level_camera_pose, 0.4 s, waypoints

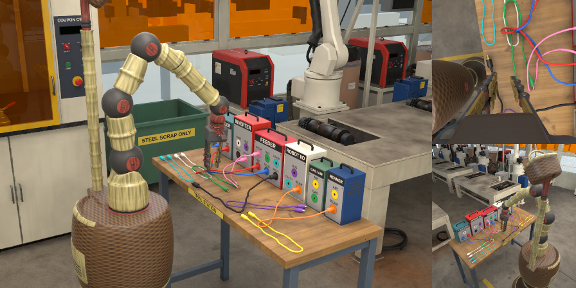R -10 836 2096, -10 98 15, 90 3 43, 33. Base. Camera 958, 0 34 94, 100 -1 0
R497709774490598515590503543033 B500500500

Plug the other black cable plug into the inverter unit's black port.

R485709774485598511575504566033
